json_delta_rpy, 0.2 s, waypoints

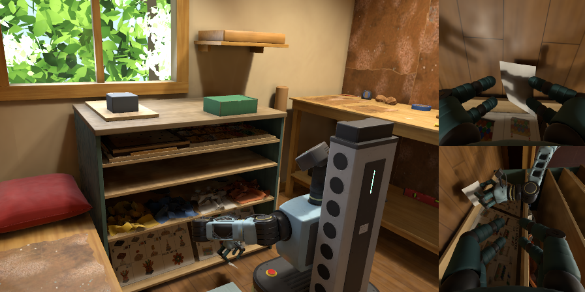R 370 -87 306, 50 85 -14, 7 12 99, 21, tips 19 -18 131, 19 19 131, -19 19 131, -19 -19 131. L 438 129 126, 0 0 -100, -5 100 0, 44, tips 19 30 114, 19 -30 114, -19 -30 114, -19 30 114. Base. Camera -752 958 1180, 81 -50 -29, -51 -86 4

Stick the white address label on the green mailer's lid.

{"right": {"rotation": {"roll": 0.0, "pitch": 0.0, "yaw": -0.1}, "thumb": {"thumb_x": 0.0, "thumb_y": -0.2, "thumb_z": 0.1}, "index": {"index_x": 0.0, "index_y": 0.6, "index_z": 0.0}, "middle": {"middle_x": 0.0, "middle_y": 0.4, "middle_z": 0.4}, "ring": {"ring_x": 0.0, "ring_y": -0.1, "ring_z": -0.2}}, "left": {"position": {"x": -1.0, "y": -7.2, "z": 28.3}, "rotation": {"roll": 0.0, "pitch": 0.0, "yaw": -11.3}, "thumb": {"thumb_x": 0.0, "thumb_y": 2.0, "thumb_z": -0.2}, "index": {"index_x": 0.0, "index_y": -0.4, "index_z": -0.1}, "middle": {"middle_x": 0.0, "middle_y": 0.1, "middle_z": 0.1}, "ring": {"ring_x": 0.0, "ring_y": 0.5, "ring_z": -0.2}}}
